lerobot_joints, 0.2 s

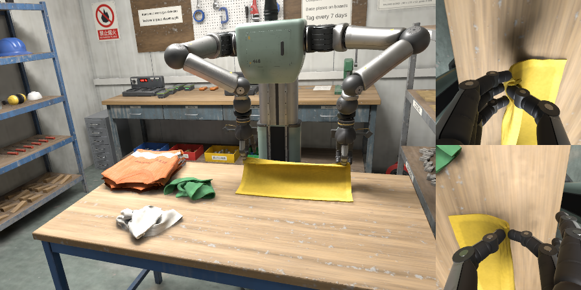R joints 90 18 -122 123 -62 -17 12, 335 -76 907, 0 0 -100, -100 1 0, 2, tips 0 -13 144, 23 78 145, 0 7 143, -23 78 145. L joints 89 69 -122 126 -62 -20 -38, 341 330 905, 0 -1 -100, 100 -1 0, 2, tips 0 6 142, 23 -4 144, 0 -13 147, -23 -4 144. Torso joints 852. Base. Camera 1663 291 1449, -89 -33 -33, -32 94 -8
{"right_j1.pos": 90.2, "right_j2.pos": 17.6, "right_j3.pos": -122.4, "right_j4.pos": 122.9, "right_j5.pos": -61.7, "right_j6.pos": -16.9, "right_j7.pos": 11.5, "right_grip.pos": 2, "right_thumb_x.pos": 0.0, "right_thumb_y.pos": -13.4, "right_thumb_z.pos": 143.9, "right_index_x.pos": 23.0, "right_index_y.pos": 78.0, "right_index_z.pos": 145.2, "right_middle_x.pos": 0.0, "right_middle_y.pos": 6.6, "right_middle_z.pos": 142.9, "right_ring_x.pos": -23.0, "right_ring_y.pos": 78.1, "right_ring_z.pos": 145.4, "left_j1.pos": 88.8, "left_j2.pos": 69.2, "left_j3.pos": -122.5, "left_j4.pos": 126.3, "left_j5.pos": -61.7, "left_j6.pos": -19.6, "left_j7.pos": -38.3, "left_grip.pos": 1, "left_thumb_x.pos": 0.0, "left_thumb_y.pos": 6.3, "left_thumb_z.pos": 142.4, "left_index_x.pos": 23.0, "left_index_y.pos": -4.4, "left_index_z.pos": 144.2, "left_middle_x.pos": 0.0, "left_middle_y.pos": -13.1, "left_middle_z.pos": 147.5, "left_ring_x.pos": -23.0, "left_ring_y.pos": -4.2, "left_ring_z.pos": 144.3, "t1.pos": 852.1, "forward.pos": 0.0, "left.pos": 0.0, "turn_left.pos": 0.0}

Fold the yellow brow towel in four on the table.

{"right_j1.pos": 90.1, "right_j2.pos": 18.6, "right_j3.pos": -122.0, "right_j4.pos": 120.0, "right_j5.pos": -60.9, "right_j6.pos": -13.3, "right_j7.pos": 7.9, "right_grip.pos": 0, "right_thumb_x.pos": 0.0, "right_thumb_y.pos": 0.3, "right_thumb_z.pos": 137.7, "right_index_x.pos": 23.0, "right_index_y.pos": 77.9, "right_index_z.pos": 145.3, "right_middle_x.pos": 0.0, "right_middle_y.pos": -8.7, "right_middle_z.pos": 135.6, "right_ring_x.pos": -23.0, "right_ring_y.pos": 78.1, "right_ring_z.pos": 145.4, "left_j1.pos": 88.8, "left_j2.pos": 66.5, "left_j3.pos": -122.0, "left_j4.pos": 123.5, "left_j5.pos": -63.2, "left_j6.pos": -16.6, "left_j7.pos": -37.5, "left_grip.pos": 0, "left_thumb_x.pos": 0.0, "left_thumb_y.pos": -3.6, "left_thumb_z.pos": 137.3, "left_index_x.pos": 23.0, "left_index_y.pos": -3.2, "left_index_z.pos": 143.4, "left_middle_x.pos": 0.0, "left_middle_y.pos": -1.3, "left_middle_z.pos": 143.3, "left_ring_x.pos": -23.0, "left_ring_y.pos": -3.1, "left_ring_z.pos": 143.3, "t1.pos": 852.1, "forward.pos": 0.0, "left.pos": 0.1, "turn_left.pos": 0.0}
